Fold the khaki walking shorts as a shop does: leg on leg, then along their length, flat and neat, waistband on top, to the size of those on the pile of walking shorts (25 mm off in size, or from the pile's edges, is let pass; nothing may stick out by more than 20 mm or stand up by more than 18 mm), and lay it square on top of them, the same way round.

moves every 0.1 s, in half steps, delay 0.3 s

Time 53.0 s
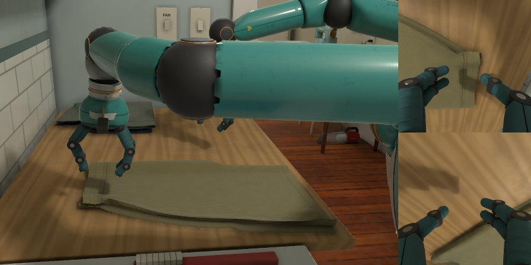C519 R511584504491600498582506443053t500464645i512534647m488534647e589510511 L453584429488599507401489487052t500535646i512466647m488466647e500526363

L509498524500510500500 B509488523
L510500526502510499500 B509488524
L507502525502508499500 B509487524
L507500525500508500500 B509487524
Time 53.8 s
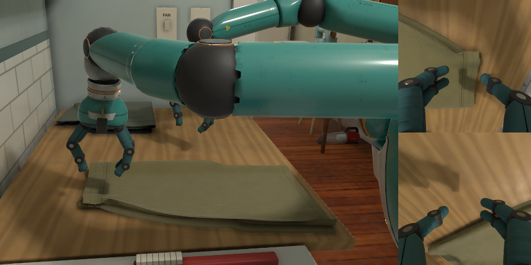C519 R497584500491600497589506455053t500464645i512534647m488534647e574510518 L453584429489599507401490487052t500535646i512466647m488466647e505527366

L508500527500510500500 B510487525
L510500526500510500500 B510487525
L510500526500510500500 B509487525
L510500526500510500500 B509487525
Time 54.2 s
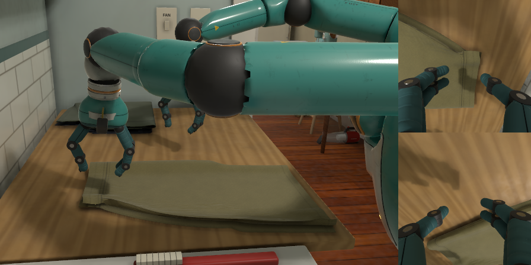C519 R490584497491600496592506462053t500464645i512534647m488534647e565510521 L453584429489599507401490487052t500535646i512466647m488466647e508527369

L510498526500510500500 B509486525
L510500526500510500500 B509486525
L509502529500510500500 B509487524
L508500527500510500500 B510487524
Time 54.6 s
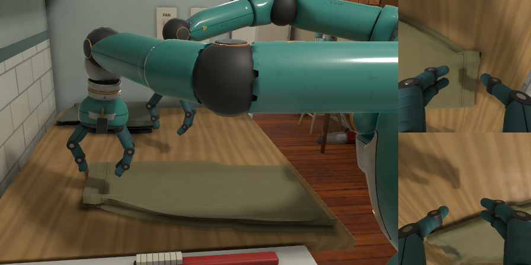C519 R483584494492600496595506469053t500464645i512534647m488534647e556510523 L453584429489599507401490487052t500535646i512466647m488466647e510527371

L509500524500510500500 B510487525
L510500526500510500500 B509487525
L510500526500510500500 B509487524
L509498524500510500500 B509487523
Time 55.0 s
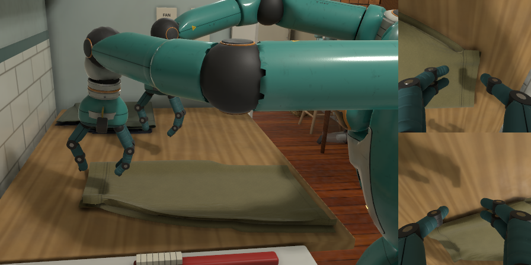C519 R476584490492600495597506476053t500464645i512534647m488534647e547510525 L453584429489599507401490487052t500535646i512466647m488466647e512527373

L507500525500510500500 B508488523
L507502525500508500500 B508488523
L508500523500508500500 B508488522
L508498523500508500500 B508488521
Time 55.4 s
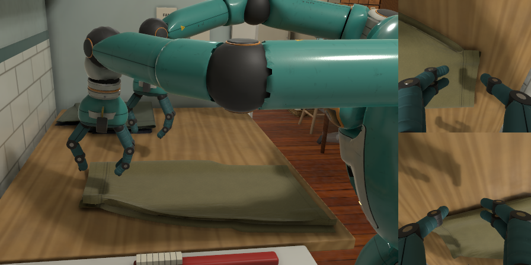C519 R470584486492600494598506482053t500464645i512534647m488534647e538510526 L453583429489599507401490487052t500535646i512466647m488466647e514527375

L509500524500508500500 B508489521
L508502523500508500500 B508489521
L508500521500508500500 B508489520
L508500521500508500500 B507490519
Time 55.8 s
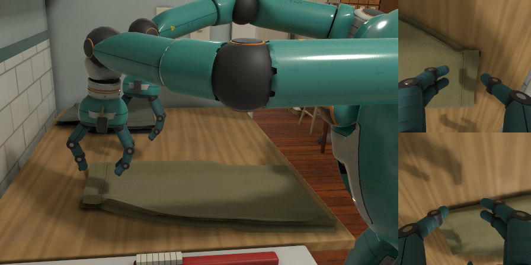C519 R465584482493600494599506490053t500464645i512534647m488534647e530510526 L453583430488599507401490487052t500535646i512466647m488466647e516527377

L508500521500508500500 B507490519
L508500518502508499500 B507490518
L507500519502508499500 B507491518
L507500519500506500500 B506491517
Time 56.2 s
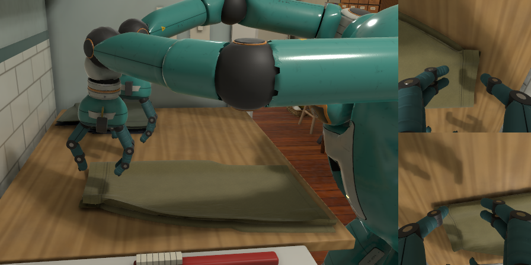C519 R460584477493600493600506496053t500464645i512534647m488534647e522510526 L453584430488599507401489487052t500535646i512466647m488466647e517528378

L505500515500506500500 B506491516
L506498517500506500500 B505492515
L506500517500506500500 B505493514
L506500513500506500500 B505493513
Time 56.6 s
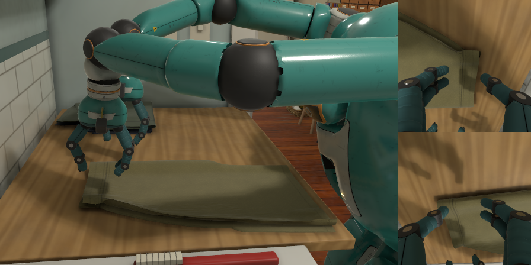C519 R456584473494600493600506501053t500464645i512534647m488534647e516510525 L453584429489599507401490487052t500535646i512466647m488466647e518528379

L505500511500506500500 B505493512
L504500514 B504494512
L503500512500504500500 B504494511
L504500509500504500500 B504495509
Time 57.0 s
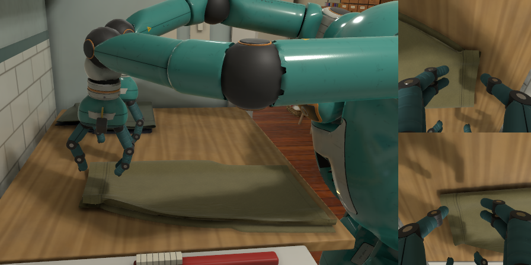C519 R453584470494600493600506506053t500464645i512534647m488534647e511510524 L453584429489599507401490487052t500535646i512466647m488466647e519528380

L502500510500504500500 B503495508
L502500508 B503496508
L503500507500502500500 B502496507
L503500505 B502497506
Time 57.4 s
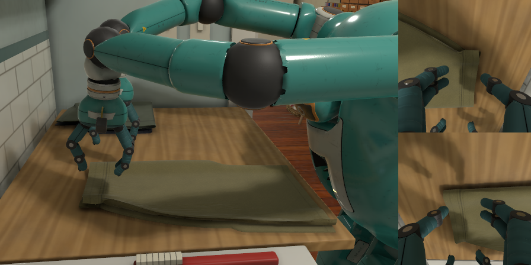C519 R451584468494600493599506508053t500464645i512534647m488534647e507510524 L453584429489599507401490487052t500535646i512466647m488466647e519528381

L503500505500502500500 B502498505
L502500504500502500500 B502498504
L501500502
L501500502 B500499501
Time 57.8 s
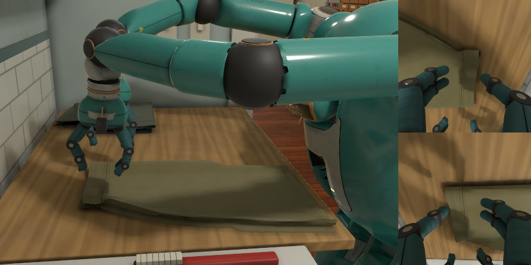C519 R450584466494600492599506511053t500464645i512534647m488534647e504510523 L453584429489599507401490487052t500535646i512466647m488466647e519528381

hold
hold
hold
hold
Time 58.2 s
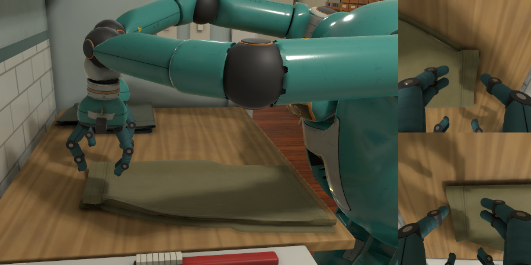C519 R449584465494600492599506511053t500464645i512534647m488534647e503510523 L453584430489599507401490487052t500535646i512466647m488466647e519528382

R496504497 L497504499
R494508496499500498500 L494506501501500497500
R490512493501500497500 L491510500500500496500
R488514493501500497500 L489512501500500496500
R488514493500498496500 L489514501499500494500
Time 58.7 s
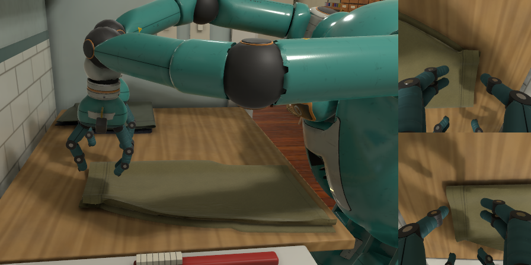C519 R449584465494600492599506511053t500464645i512534647m488534647e503511522 L453584429489599507401490487052t500535646i512466647m488466647e519528382

R488516493500498496500 L488516499499500494500
R488520493500500496500 L489518501499502494500
R488522493500500496500 L489522501499500494500
R488522493501498497500 L489522501499500494500
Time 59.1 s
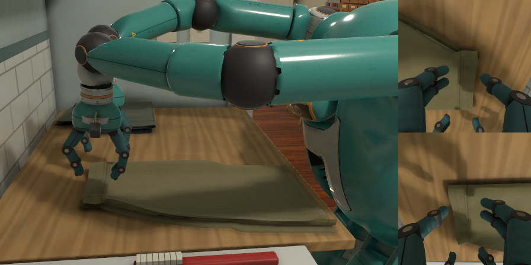C519 R447587464497600493599504512053t500464645i512534647m488534647e503515518 L451586429492599508401493487052t500535646i512466647m488466647e518529386

R491522495501498497500 L491522500499500494500
R492522497500500496500 L493522499500500496500
R494522496500500496500 L494524501500500496500
R496524497500500496500 L496524500500500496500
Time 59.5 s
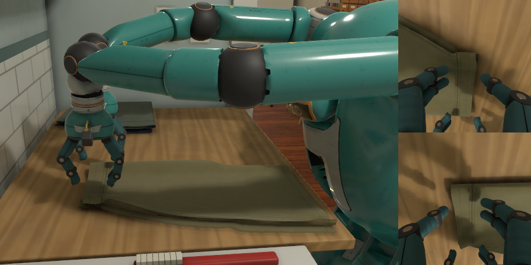C519 R444591462500600493599500513053t500464645i512534647m488534647e503521511 L448591429498600507401499487052t500535646i512466647m488466647e517531394

R496522500501500497500 L496522500500502496500
R496520500501500497500 L496520500500502496500
R497518499501500497500 L498518501500500496500
R501516497501500497500 L498516501
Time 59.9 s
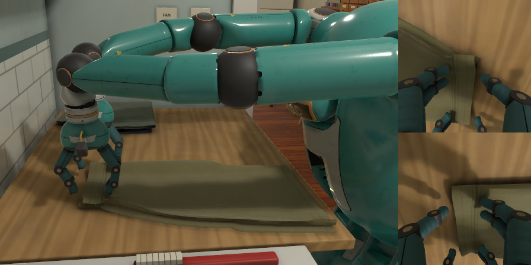C519 R443596461504600493599497513053t500464645i512534647m488534647e504527504 L447596429502600508401503487052t500535646i512466647m488466647e516533401

R502512499e516524459 L499512498499500498500
R503510501e512518474 L499508498i500499500
Re505508491 L500508500e500504509
Rm500501500 Le497504495
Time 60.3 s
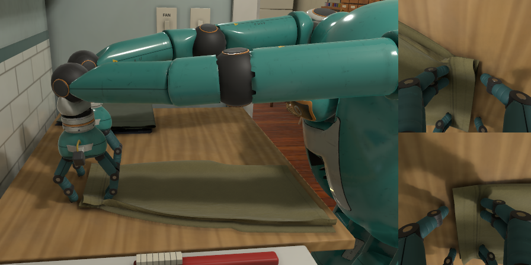C519 R443600461506600494599495513053t500464645i512534647m488534647e507533496 L446600429505600508401506488052t500535646i512466647m488466647e517535410

R497508499500500500500i500503501 Li500499500
Le499504498
Ri500504501 Lt500501500m500500499
Rm500502500 Li500499500
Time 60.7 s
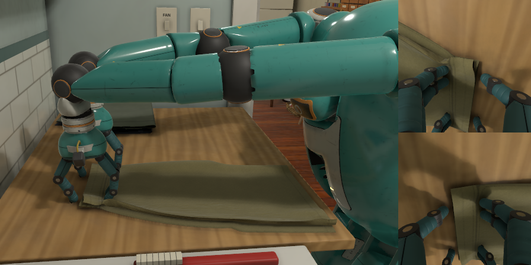C519 R443600462507600494599494513052t500464645i512532646m488534647e508534492 L447600429505600508401505488053t500536646i512466647m488465647e517534413

Ri500502501m500501500 Lt500499500i500500499m500501500
Rt500504500i500498501m500497500 L502506499t500495500i500503500m500504500
R499508498t500509499i500494500m500493499 L504508500499500498500t500490498i500508499m500508499
R501508497502500499500t500518496i500487498m500486498e497500508 Lt500480495i500515497m500515497
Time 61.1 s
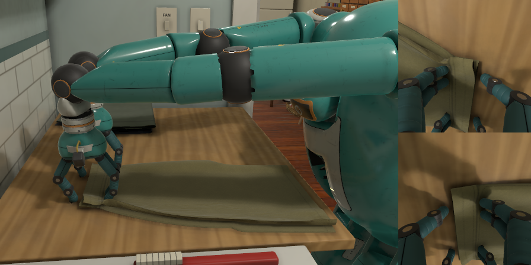C519 R443600462507600494599494513052t500464645i512533646m488534646e508534492 L446600429505600507401505488053t500535645i512465646m488465646e517535413

R499508498503500501500t500520495i500484497m500484497e493496514 L504506500499500498500t500478494i500518496m500517496
R497508499t500516495i500484497m500485497e490490525 L502504499t500483495i500517497m500515497
R500506500t500505500i500491500m500492499e487486535 L502504499498500501500t500494500i500509500m500508500
R503506501501500502500t500499502i500496501m500497501e490488531 Lt500501502m500503501
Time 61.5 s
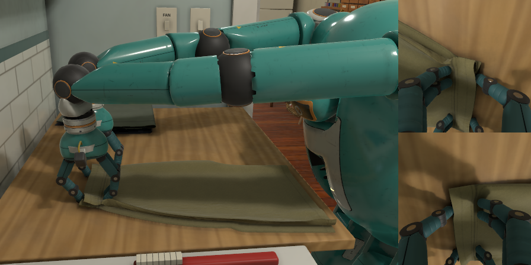C519 R444601461508600495599493513033t500477643i512527645m488526645e508534493 L447601429505600507401506488031t500522642i512473645m488474645e517535410

R503506501t500497502e493492523 L504504498t500502503i500502501m500501501
R503506501t500496502i500501501m500502501e495494518 L504506498t500503502i500500501m500499501
Rt500495502i500504502m500504502e494494516 L504506498t500505502i500497502m500496502
R503506501t500494502i500506502m500506502 L504506500t500506502i500495502m500494502
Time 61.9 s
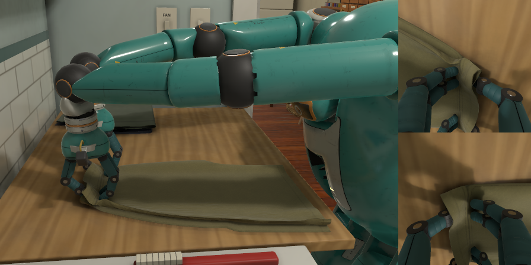C519 R445601461507600496599494513015t500485642i512517644m488517644e506532498 L448600430505600506401506488015t500514642i512482644m488483644e517535408

R505506502t500496502i500505503m500504502 L504506500t500504502i500497502m500496502
Rt500501500i500502502m500501501 L504506500i500496502m500496502
R505508502t500507498i500498500m500496499 L504506500t500498500i500499501m500500501
Rt500515495i500493498m500490497 L504508500t500490497i500505499m500506499
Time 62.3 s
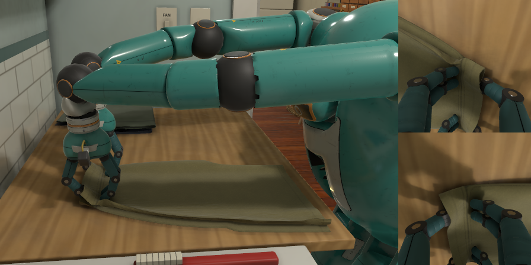C519 R445600461507600496599494513021t500480644i512517644m488518645e505530501 L449600430505600506401506488021t500521645i512482645m488482645e516535404

R505508502t500521491i500487496m500485495 L506508499t500481493i500511497m500512496
Rt500522489i500484494m500482493 L506506499t500474487i500518493m500519492
R501506502t500517492i500484495m500484494 Lt500475487i500520493m500520492
R501506502t500515493i500486495m500486495 L502506499
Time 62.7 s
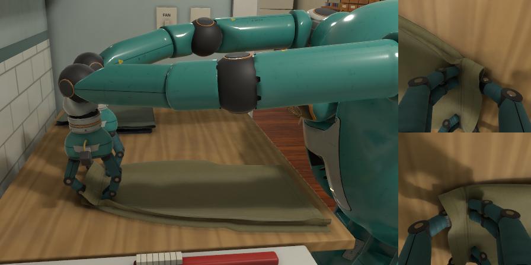C519 R446601462507600496599494513012t500485643i512514644m488515644e504529503 L449600430505600506401506488019t500519645i512483645m488483646e517536402

R502506504t500517491i500484494m500484493 L504506498t500480489i500518493m500517493
R504506503t500518490i500483493m500483492 L504506498t500479488i500519492m500518492
R504508503t500519489i500482492m500482491 L504506498t500478487m500518492
R504508503t500520488i500481492m500481491 L506506499t500477487i500519491m500519492
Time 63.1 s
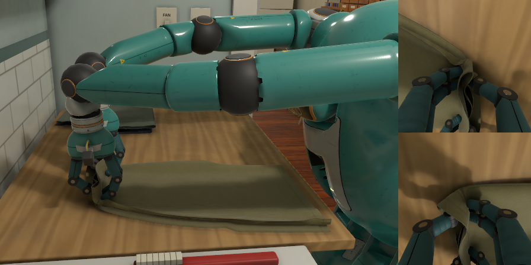C519 R447600462507600496599494513000t500493641i512511643m488509644e504528505 L451600430505600506401506488003t500509641i512489644m488490644e517536400

R504508503
R504508503t500521488m500481491 L505508497i500519491m500519491
R506508504i500481491 L505508497t500476486i500520491
Rm500481490
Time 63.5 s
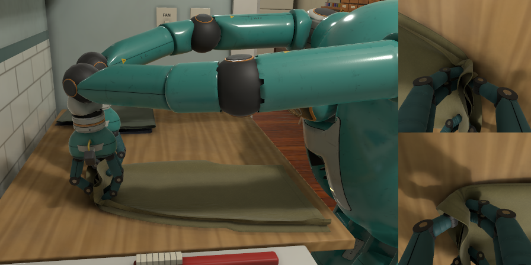C519 R448600462506600496599494513000t500493641i512510644m488509644e503527507 L451600430505600506401506488002t500509642i512490644m488491644e517536398

R502508504m500480490
hold
Rt500522487
hold
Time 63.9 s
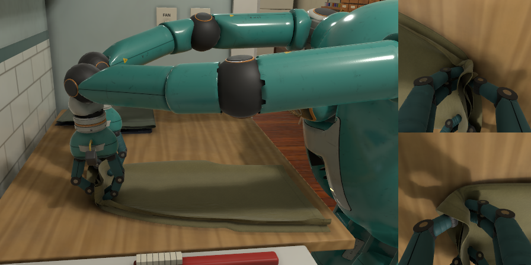C519 R448600462506600496599494513000t500494641i512509644m488509644e503526508 L452600430505600506401506488002t500510642i512490644m488491644e517536397

hold
Ri500481491
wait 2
R499496503 L504496498
R499482503500500500500 L506484499498500501500
R499472503499500503500 L504472498499500503500
R501466502500500504500m500479490 L504466498499498503500m500519490
R504462503 L506464499499498503500t500476486i500520490
R508462503499500503500i500481490 L508462498500500504500
R510460502500500504500t500522486m500479489 L508460498
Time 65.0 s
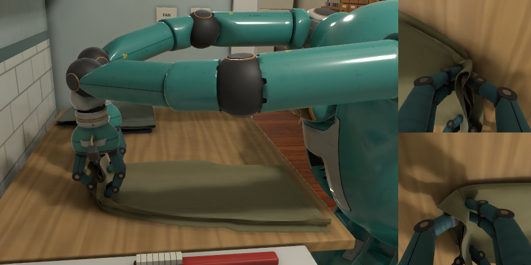C519 R448598462506600495599494513000t500494641i512508644m488509644e503524510 L453598430505600506401505488002t500509642i512490645m488491644e517534394

R511460504500502504500 L511460499499500503500m500520490
R512460503 L513460500500500504500
R515462504499500503500 L515460500
R515464504500500504500 L515464500499500503500
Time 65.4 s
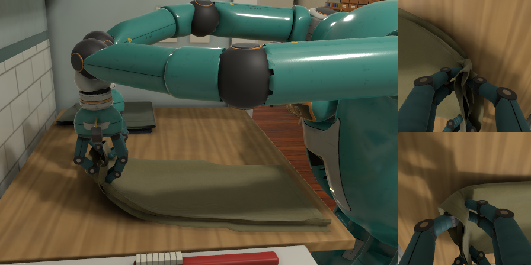C519 R450589462503600495599497513000t500494641i512508644m488509645e503517514 L454589430501600506401502487001t500509642i512490645m488491644e517530390

R513468505 L514468502499500503500
R513474505501500502500 L513476500
R511480504501500502500 L511482499501500502500
R505490502 L506490499
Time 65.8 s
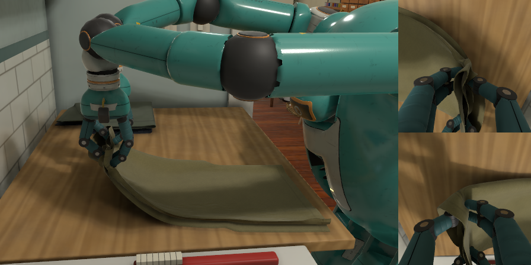C519 R453580462500600494599501513000t500494641i512508644m488509645e503509519 L457580431498600505401499487001t500509642i512490645m488491644e518525385

R501498502 L502496499
hold
hold
hold
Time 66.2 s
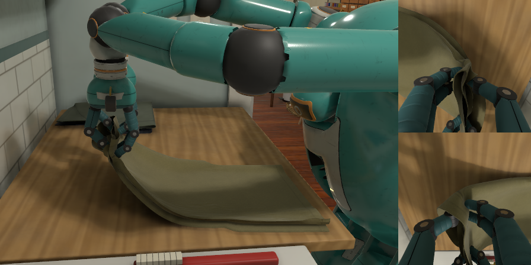C519 R455575463498600494599503513000t500494641i512508644m488509645e504506522 L459575431497600505401497488001t500509642i512490645m488491644e519523382

R508490503 L509488500498498501500
R516476506499500503500 L516476501
R525464506500500504500 L525464502500500504500
R531460505500502504500 L531460501500500504500
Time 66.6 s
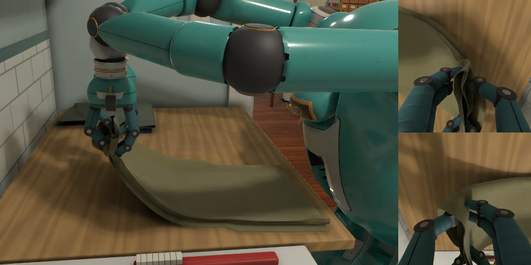C519 R455575463498600495599502513000t500494641i512508644m488509645e504506522 L459575431497600505401497487001t500509642i512490645m488491644e519523382

R536458505500502504500 L536458501500500504500
R541456507500500504500 L541456503500500504500
R546456509500500504500 L546456505498500505500
R551458509500500504500 L551458505498500505500
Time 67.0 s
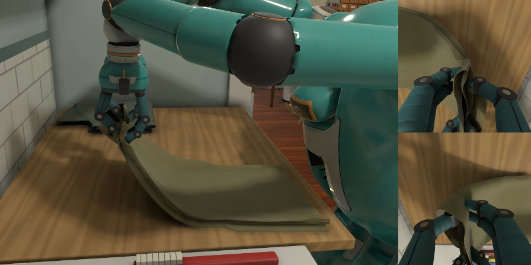C519 R461567463495600494599506512000t500494641i512508644m488509645e506500527 L465567432494600505401494487001t500509642i512490645m488491644e521520378

R550464508500500504500 L550466503500500504500
R545470507500502504500 L547470502499500503500
R539476508502502504500 L540474501499498503500
R532482507502500504500 L532480503
